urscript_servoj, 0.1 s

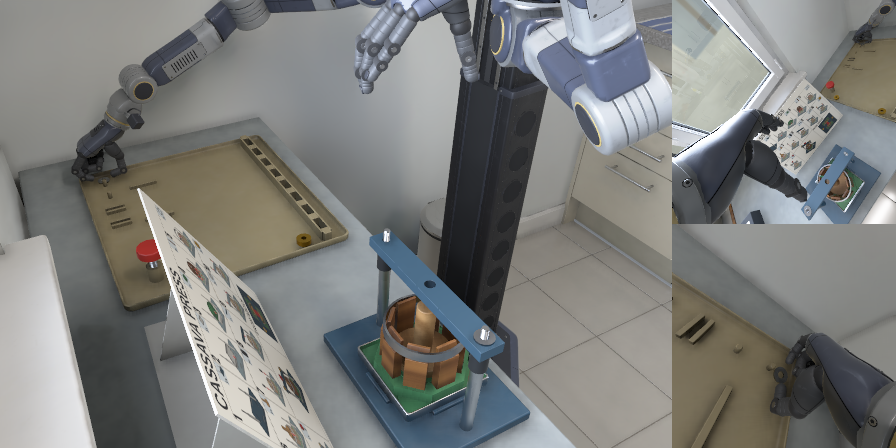R joints 41 75 -111 38 89 -28 12, 685 -410 8, 3 -1 -100, 99 -14 3, 20, tips 16 22 106, 17 72 108, 6 43 74, -10 40 66, -21 39 60. L joints 62 95 -28 76 88 -115 -11, 446 373 472, 0 0 -100, -88 48 0, 96, tips 15 12 123, 21 -106 124, 4 -106 125, -13 -107 122, -28 -104 102. Torso joints 605. Base. Camera 860 855 725, -43 -68 -59, -84 54 -1
servoj([0.7158, 1.3176, -1.9289, 0.6572, 1.5527, -0.4822, 0.2044]) # right
rq_move(202) # right
set_thumb([0.016, 0.022, 0.106]) # right
set_index([0.017, 0.072, 0.108]) # right
set_middle([0.006, 0.043, 0.074]) # right
set_ring([-0.010, 0.040, 0.066]) # right
set_little([-0.021, 0.039, 0.060]) # right
servoj([1.0819, 1.6632, -0.4922, 1.3242, 1.5430, -2.0081, -0.1899]) # left
rq_move(0) # left
set_thumb([0.015, 0.012, 0.123]) # left
set_index([0.021, -0.106, 0.124]) # left
set_middle([0.004, -0.106, 0.125]) # left
set_ring([-0.013, -0.107, 0.122]) # left
set_little([-0.028, -0.104, 0.102]) # left
set_torso([0.605])
set_base([0.000, 0.000, 0.0000])

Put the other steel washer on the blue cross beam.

servoj([0.7081, 1.2993, -1.9204, 0.6349, 1.5553, -0.4736, 0.1854]) # right
rq_move(201) # right
set_index([0.016, 0.072, 0.108]) # right
set_middle([0.006, 0.043, 0.073]) # right
set_ring([-0.010, 0.040, 0.065]) # right
set_base([0.000, 0.000, -0.0004])
